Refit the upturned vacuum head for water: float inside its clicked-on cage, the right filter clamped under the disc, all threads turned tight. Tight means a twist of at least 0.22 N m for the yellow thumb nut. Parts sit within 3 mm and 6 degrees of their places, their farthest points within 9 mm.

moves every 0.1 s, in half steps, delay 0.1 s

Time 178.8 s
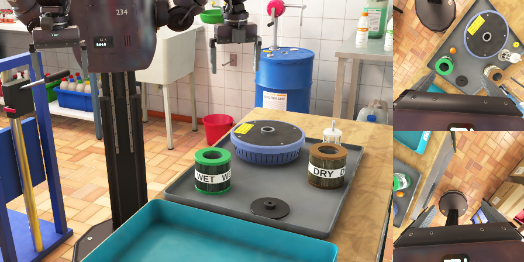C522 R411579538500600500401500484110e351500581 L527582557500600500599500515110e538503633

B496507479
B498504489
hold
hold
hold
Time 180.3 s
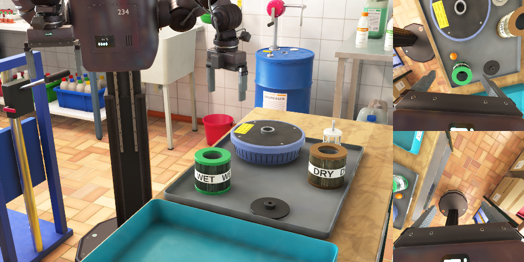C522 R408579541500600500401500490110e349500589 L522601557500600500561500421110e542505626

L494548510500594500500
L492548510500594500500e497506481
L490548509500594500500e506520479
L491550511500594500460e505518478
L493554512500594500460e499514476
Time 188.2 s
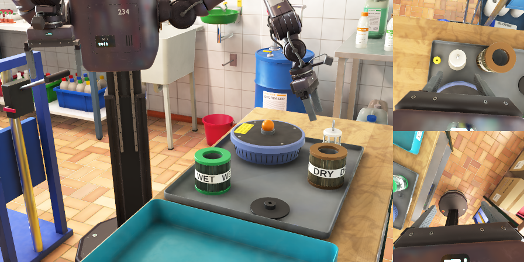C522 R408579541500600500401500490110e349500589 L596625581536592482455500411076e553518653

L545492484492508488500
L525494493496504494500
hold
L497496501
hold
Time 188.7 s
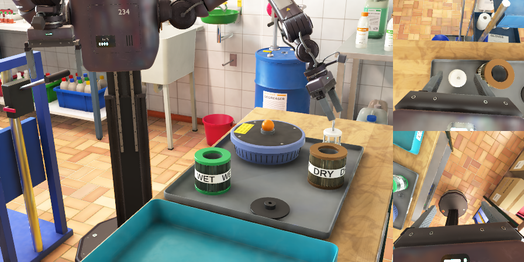C522 R408579541500600500401500490110e349500589 L608623576543587475449500414076e554520652

hold
L499498502
L499500502
L497512501
L497526501
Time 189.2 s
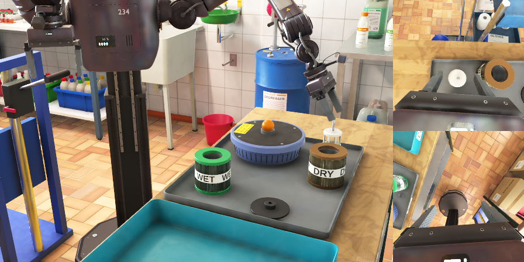C522 R408579541500600500401500490110e349500589 L608624576543587475449500414076e555520652

L500540500
L499550502
L499554502
L497550501
L497538503
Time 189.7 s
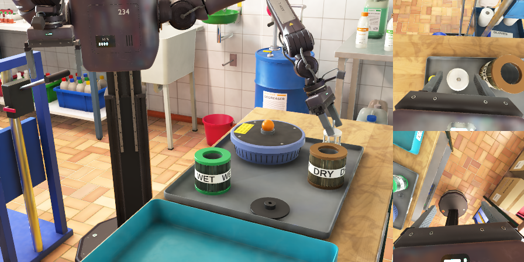C522 R408579541500600500401500490110e349500589 L608637576543587475449500414076e558528650

L497524503
L497510503
hold
hold
L497498501500500500472
hold
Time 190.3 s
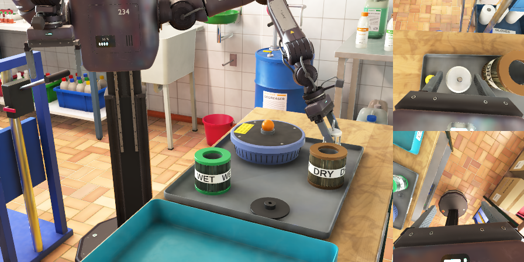C522 R408579541500600500401500490110e349500589 L608642576543587475449500414076e560533649

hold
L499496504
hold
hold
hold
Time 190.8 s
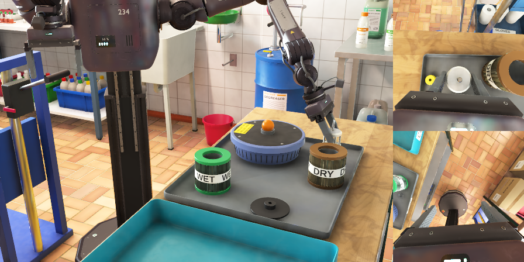C522 R408579541500600500401500490110e349500589 L608642576543587475449500414055e560533649

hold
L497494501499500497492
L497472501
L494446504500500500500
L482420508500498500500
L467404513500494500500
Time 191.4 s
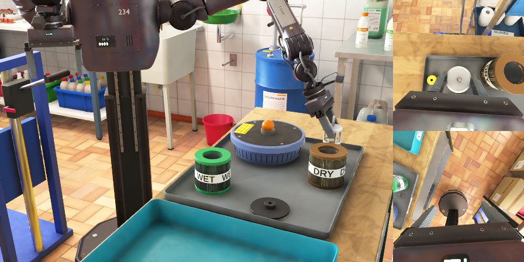C522 R408579541500600500401500490110e349500589 L608637576543586474449500414055e558529650

L449406520500492500500
L430420528500492500500
L417438533502492501500e462444525
L408454536502492501500e464454524
L400468535500492500500e469466524
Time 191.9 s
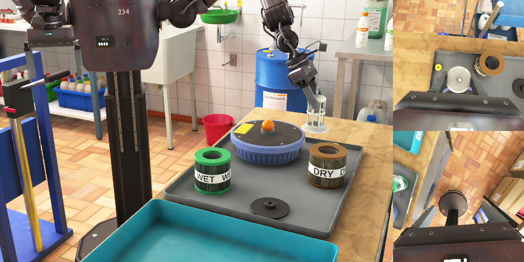C522 R408579541500600500401500490110e349500589 L592614582545586477455500411054e548510657

L397480536500494500500e478478523
L401490536501494503500e497502524
L411496533499494502500e504510517
L429500525500496500500e504506501
L452502517
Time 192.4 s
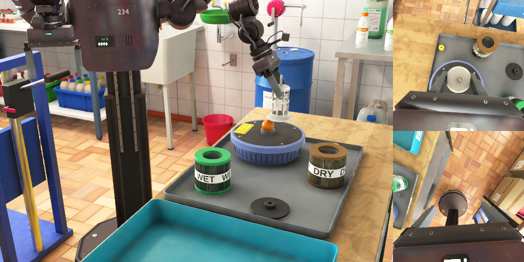C522 R408579541500600500401500490110e350500589 L566609591546587480461499408054e543506665

L475502509
hold
hold
hold
L502512501502500505500
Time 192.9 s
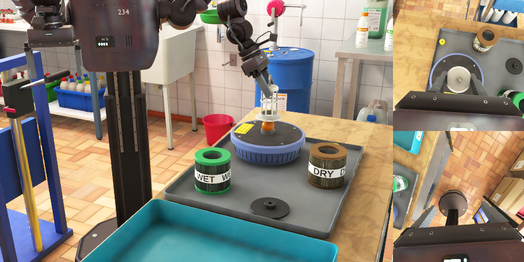C522 R408579541500600500401500490110e350500589 L560610593546587481462500408054e543506665

L506526496506500513500
L511536494508500518500
L515540495509500521500
L512532496507500520500
L507520499505500515500
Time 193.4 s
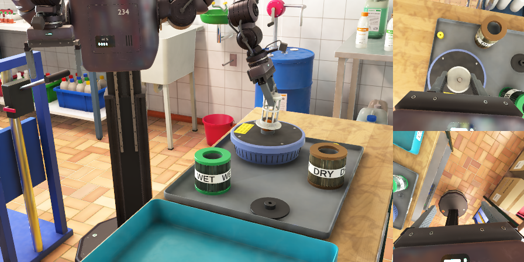C522 R408579541500600500401500490110e350500589 L563618592535593486462500408054e547510662

L502510501503500508500
L497504503
L494502504
L491500505499500497500
L487500506494500489500
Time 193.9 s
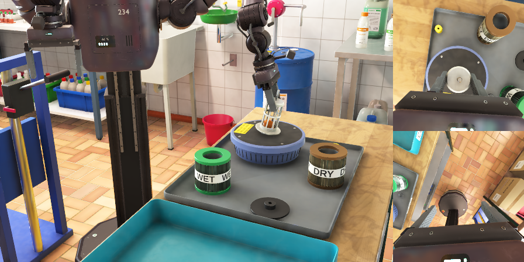C522 R408579541500600500401500490110e349500589 L564622591527596489462500408054e549513661

L482500508491500479500
L483502510490500477500
L486504507492500477500
L491504505494500487500
hold
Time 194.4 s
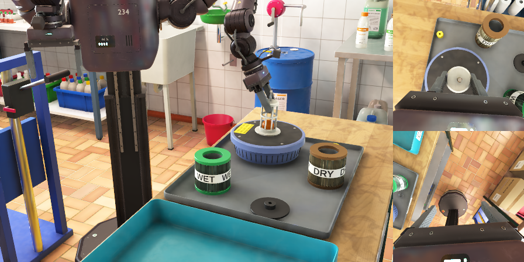C522 R408579541500600500401500490110e350500589 L560623593544588482462500408054e550513659

L499498502
hold
hold
L499502502
L499508502
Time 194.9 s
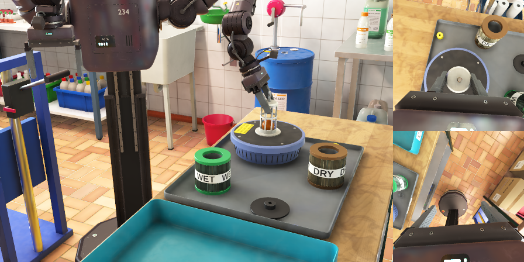C522 R408579541500600500401500490110e350500589 L560623593545587481462500408054e550513658

L499510502
L503514503500500500500
L503520503
L503524503
L505530504
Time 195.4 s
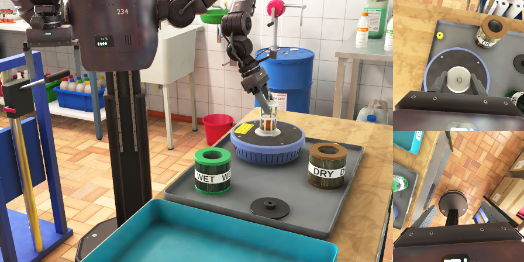C522 R407579541500600500401500490110e350500589 L560623593545587481462500408054e550514658

L505534504
hold
hold
L503526503
L503516503
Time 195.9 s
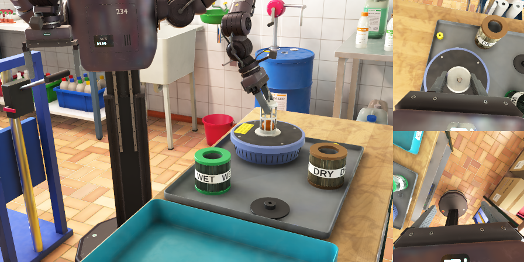C522 R407579541500600500401500490110e350500589 L560623593546587481462500408054e551514658

L501506503
L499498502
L499496502
hold
hold
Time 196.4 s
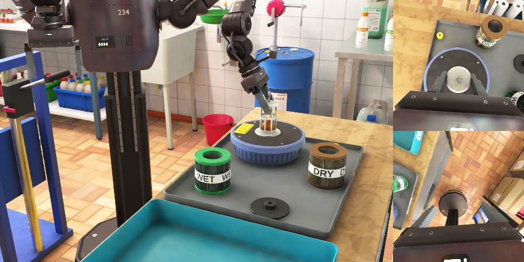C522 R408579541500600500401500490110e350500589 L560623593546587481462500408054e550514658

hold
L497498503
hold
hold
hold
L497498501500500500518
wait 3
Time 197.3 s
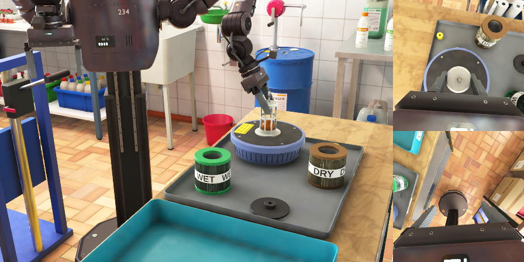C522 R408579541500600500401500490110e350500589 L560623593546587481462500408054e550514658

L499498504
hold
L499496504500500500538
L499480502
L500458500
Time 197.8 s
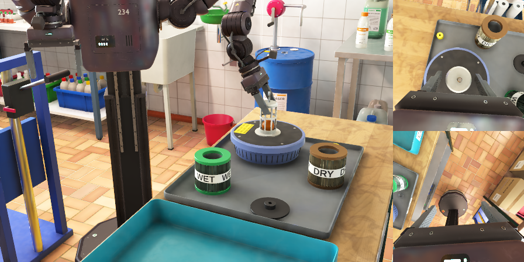C522 R408579541500600500401500490110e350500589 L560623593545587481462500408087e550513658

L493432495500506500500
L484416487500516500500e470476546
L468424468500522500500e497506529
L451448446500528500500e519522486
L440478428500532500500e527520448
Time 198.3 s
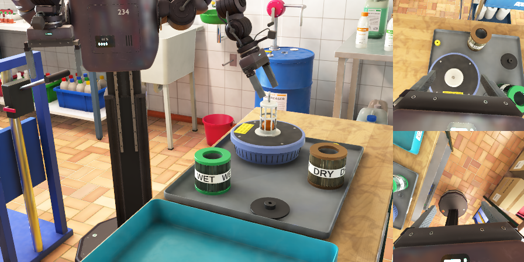C522 R407579541500600500401500490110e350500589 L556606589543587476453500412110e544509667

L436502423500532500500e529518428
L436518424498534499500e525520422
L436526429498534499500e516514422
L436530433498534499500
L437532436498536499500
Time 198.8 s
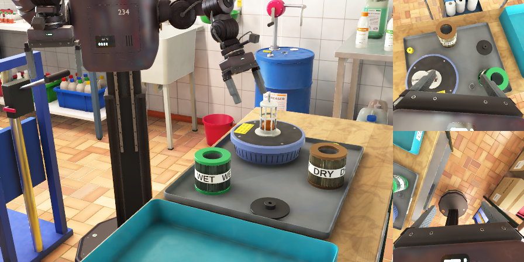C522 R408579541500600500401500490110e350500589 L540607568534587464427500431110e551513649

L440538435498536499500
L441542433498536499500
L439546432499534502500
L438548434499532502500
L442546440498530499500
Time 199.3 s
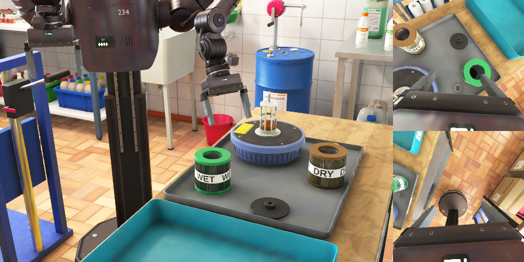C522 R408579541500600500401500490110e350500589 L523618549521587455409500459110e548514627

L450544447498526499500
L463538463497518501500e493534452
L479530478497512501500e503534471
L493516491e500518483
L498504499
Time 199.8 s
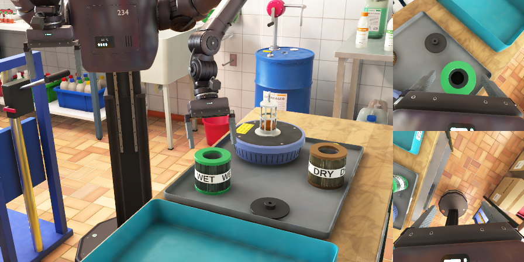C522 R407579541500600500401500490110e349500589 L512630536511587451402500478110e544520611

hold
hold
L499510502
L499526502
L499538504
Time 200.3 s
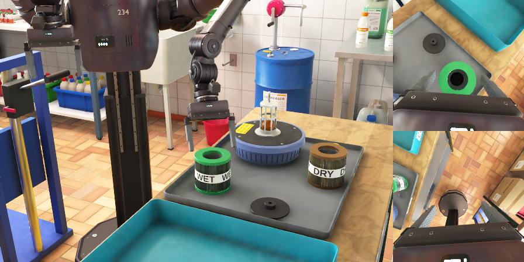C522 R408579541500600500401500490110e349500589 L512632536511586451402500479110e544521610

L499542504
L499538504
L499526502
L499512502
hold
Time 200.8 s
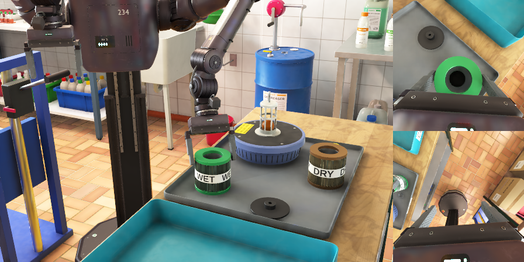C522 R408579541500600500401500490110e349500589 L512642536511587451402500479110e543526605

hold
L497498501500500500489
hold
L499498502
hold
L499494504
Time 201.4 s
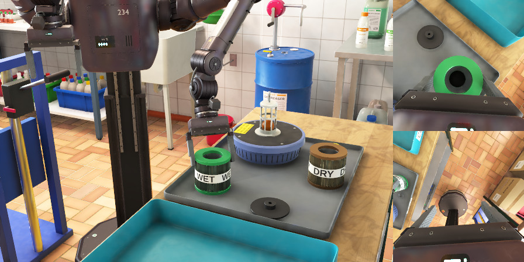C522 R408579541500600500401500490110e349500589 L512643536511587451402500479102e543527604

L502476505
L508454512500496500496
L522436531500490500500
L537424547500484500500
L547422556500480500500
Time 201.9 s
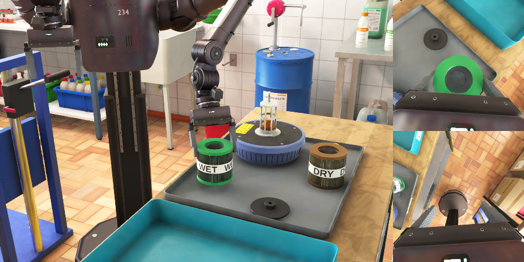C522 R408579541500600500401500490110e349500589 L514634539512587452403500475102e546522612

L550424559501480498500
L550426559501478498500
L550428559500476500500
L551430560501474498500
L551432560501474498500
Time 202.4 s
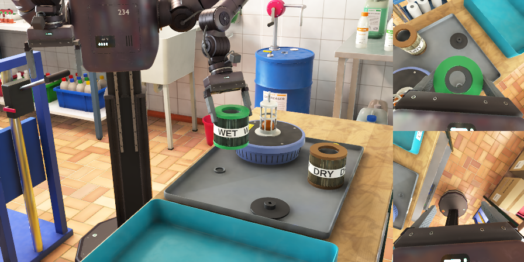C522 R408579541500600500401500490110e350500589 L528614554521587455410499457102e555521639

L549434561501476498500e502506574
L549436561501476498500e483474573
L553434562501476498500e471462577
L553434567500476500500e453450585
L556436570500476500500e446452586
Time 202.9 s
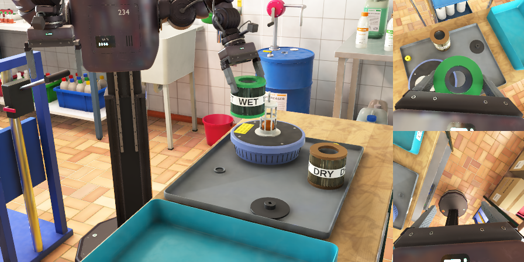C522 R408579541500600500401500490110e350500589 L541596570531587461422500437102e553520661

L558438571501476498500e451472579
L556454570501480498500e456492571
L554472565500484500500e468510563
L539494548500488500500e487516538
L519518527501492498500e501512509
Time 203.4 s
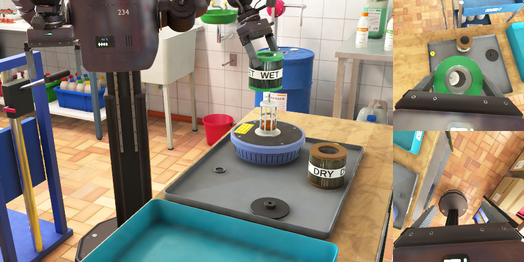C522 R408579541500600500401500490110e350500589 L557583589538587468436499423102e540515684

L504520510501494498500
hold
hold
L497498503
hold
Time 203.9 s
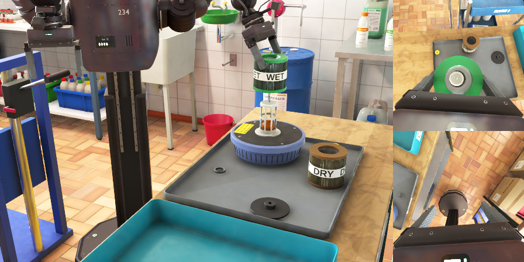C522 R408579541500600500401500490110e350500589 L560586592540587470440500420102e540516686

L499508504
L499524502
L497536501
L497544503
L497542503
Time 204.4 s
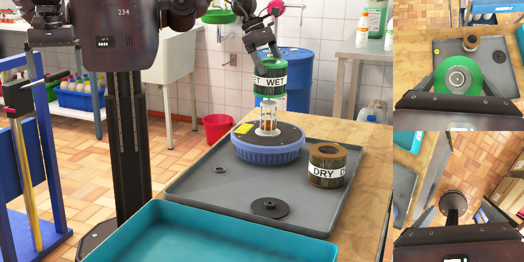C522 R408579541500600500401500490110e350500589 L560592592540587470440500420102e541517685

L497536503
L497536503
L497544503
L497560501
L499570502
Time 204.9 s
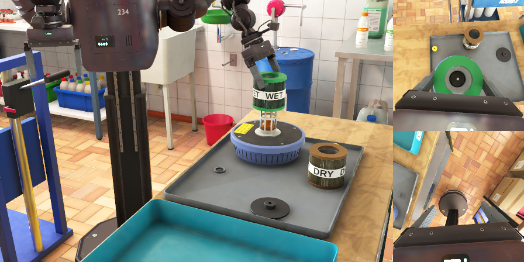C522 R407579541500600500401500490110e350500589 L560603592540586470440500420102e544519682

L499574502
L499572502
L499562502
L499550502
L499532502
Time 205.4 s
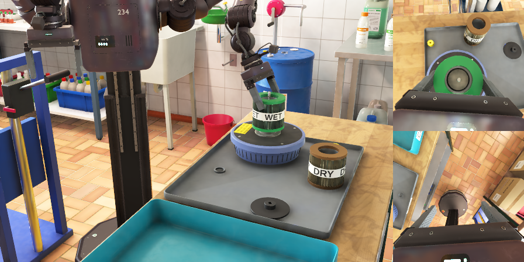C522 R408579541500600500401500490110e350500589 L560620592540587470440500420102e549522676

hold
L497508503
hold
L499498502500500500500
hold
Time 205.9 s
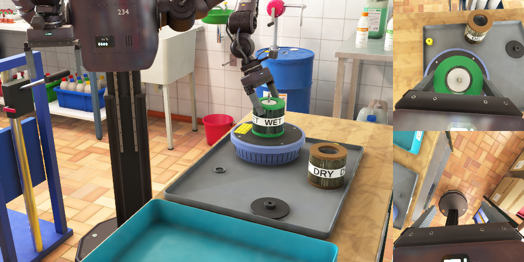C522 R408579541500600500401500490110e350500589 L560623592540586470440500420102e550523674

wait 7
L497498501500500500510
hold
hold
hold
hold
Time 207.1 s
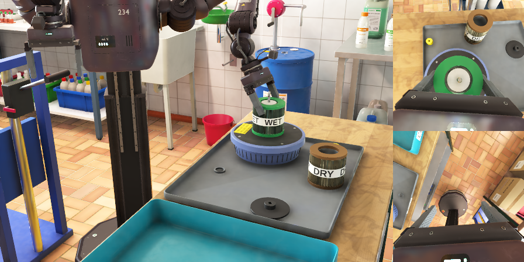C522 R408579541500600500401500490110e350500589 L560623592540586470440500420108e550523675

L499498504
L499492504
L497476503
L497454497500502500500
L496430483500504500500
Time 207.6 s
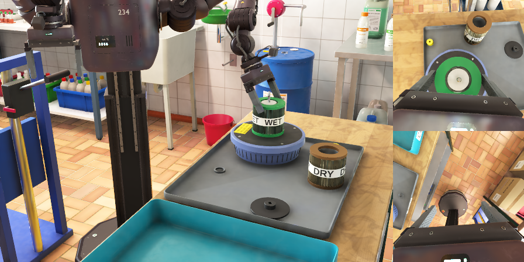C522 R408579541500600500401500490110e350500589 L560620592540587470439500420110e549522676

L493430465500508500500
L490460433500512500500
L487496409500512500500
L487522400500514500500
L488532402500516500500
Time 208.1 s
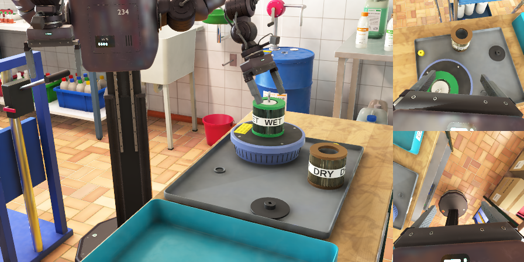C522 R408579541500600500401500490110e350500589 L557610575537587466432500427110e555528668

L485536408500516500500
L483540413498516499460
L483544413499516497460
L485548414499518497460e488606428
L484550412498518499500e481574434
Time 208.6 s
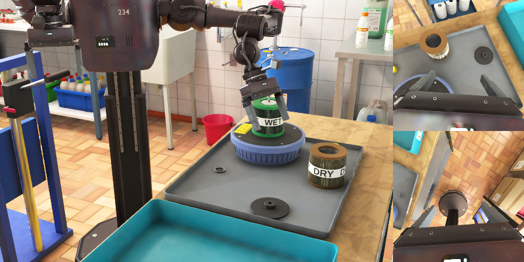C522 R408579541500600500401500490110e349500589 L554622549531587461421500438110e562561645

L485546410498518499500e478562437
L486548412498516499460
L485550414498516499460
L487552415498516499469
L488550418496514499500
